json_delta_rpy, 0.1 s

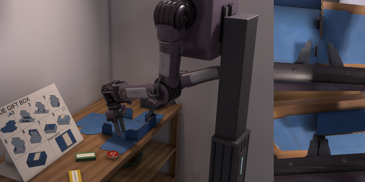R 361 -98 839, 34 4 -94, -12 99 0, 2. L 380 119 837, -27 -3 -96, -12 99 0, 34. Base. Camera -600 1415 1642, 53 -77 -35, -82 -57 0

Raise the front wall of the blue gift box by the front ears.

{"right": {"grip": 0.00}, "left": {"position": {"x": 20.3, "y": 3.1, "z": -0.1}, "rotation": {"roll": 0.0, "pitch": 2.2, "yaw": 0.0}}}
